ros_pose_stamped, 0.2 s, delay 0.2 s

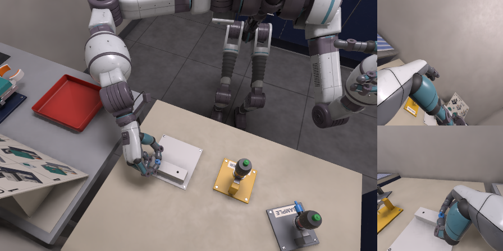R 828 -357 37, 9 62 -78, 99 -13 2, 4, tips 24 40 132, 27 73 135, 9 54 88. L 629 113 362, 8 -100 -5, -99 -8 -6, 119, tips 21 13 152, 30 -130 154, 6 -130 154. Camera 1098 -239 744, -52 -5 -85, -12 99 2
right_pose: {position: {x: 0.8281, y: -0.3567, z: 0.0370}, orientation: {x: -0.705, y: -0.626, z: -0.257, w: 0.214}}
right_gripper: {position: 0.0037}
right_thumb: {thumb_x: 0.0244, thumb_y: 0.0396, thumb_z: 0.1321}
right_index: {index_x: 0.0269, index_y: 0.0730, index_z: 0.1346}
right_middle: {middle_x: 0.0087, middle_y: 0.0543, middle_z: 0.0882}
left_pose: {position: {x: 0.6291, y: 0.1128, z: 0.3619}, orientation: {x: 0.518, y: -0.508, z: 0.521, w: 0.450}}
left_gripper: {position: 0.1190}
left_thumb: {thumb_x: 0.0214, thumb_y: 0.0135, thumb_z: 0.1519}
left_index: {index_x: 0.0299, index_y: -0.1296, index_z: 0.1536}
left_middle: {middle_x: 0.0058, middle_y: -0.1301, middle_z: 0.1545}

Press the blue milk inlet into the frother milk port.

right_pose: {position: {x: 0.8281, y: -0.3566, z: 0.0395}, orientation: {x: -0.705, y: -0.626, z: -0.257, w: 0.214}}
right_gripper: {position: 0.0000}
right_thumb: {thumb_x: 0.0253, thumb_y: 0.0464, thumb_z: 0.1302}
right_index: {index_x: 0.0280, index_y: 0.0671, index_z: 0.1326}
right_middle: {middle_x: 0.0088, middle_y: 0.0543, middle_z: 0.0828}
